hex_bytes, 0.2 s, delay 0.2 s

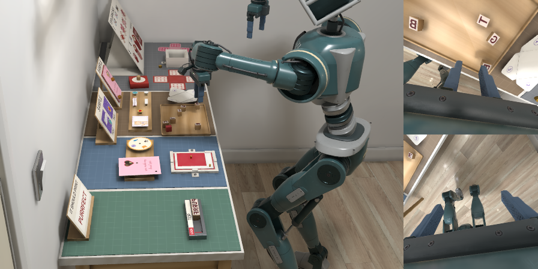R 255 765 2151, 0 100 0, 49 0 87, 110. L 27 991 1974, 0 100 -1, -34 1 94, 33. Base. Camera 1069, 2 51 86, 100 -4 0

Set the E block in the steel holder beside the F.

8008008008008008000007E48508127FF805817B37800800800
